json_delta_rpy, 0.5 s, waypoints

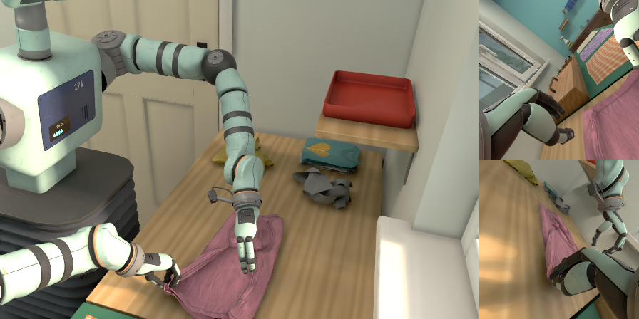R 398 -160 36, 7 6 -100, 75 66 9, 0, tips 13 40 101, 19 44 104, 4 48 104. L 567 -103 101, 21 -28 -94, -30 89 -33, 28, tips 12 -19 105, 17 -59 105, 3 -59 105. Base. Camera 719 -689 723, -24 82 -52, 95 30 2

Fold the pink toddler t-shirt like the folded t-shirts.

{"right": {"position": {"x": 20.2, "y": -2.7, "z": 13.2}, "rotation": {"roll": 0.1, "pitch": 0.1, "yaw": 2.6}, "thumb": {"thumb_x": 1.8, "thumb_y": 11.4, "thumb_z": -5.4}, "index": {"index_x": -2.2, "index_y": -10.1, "index_z": -4.8}, "middle": {"middle_x": 0.0, "middle_y": -4.9, "middle_z": -2.4}}, "left": {"position": {"x": 21.2, "y": 84.8, "z": 25.6}, "rotation": {"roll": 4.9, "pitch": 1.8, "yaw": -4.7}, "grip": 0.35, "thumb": {"thumb_x": 0.1, "thumb_y": 0.3, "thumb_z": 0.0}, "index": {"index_x": 0.0, "index_y": -0.2, "index_z": 0.0}, "middle": {"middle_x": 0.0, "middle_y": -0.1, "middle_z": 0.0}}, "base": {"forward": 0.0, "left": -0.1, "turn_left": 0.0}}
